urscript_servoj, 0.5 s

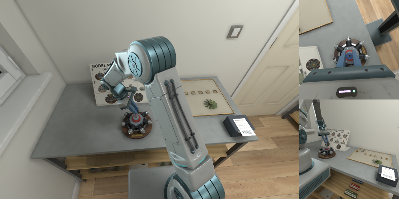R joints -25 37 11 101 -26 68 156, 471 183 165, -12 -46 -88, -96 27 -1, 21. Torso joints 517. Base. Head -5 48. Camera 2 143 767, 67 -6 -74, -9 -100 0
servoj([-0.4336, 0.6422, 0.1921, 1.7555, -0.4589, 1.1916, 2.7211])
rq_move(207)
set_torso([0.517])
set_base([0.000, 0.000, 0.0000])
set_head([-0.0863, 0.8367])

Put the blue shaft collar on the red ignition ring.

servoj([-0.4412, 0.6736, 0.1828, 1.7650, -0.4666, 1.1539, 2.7375])
rq_move(230)
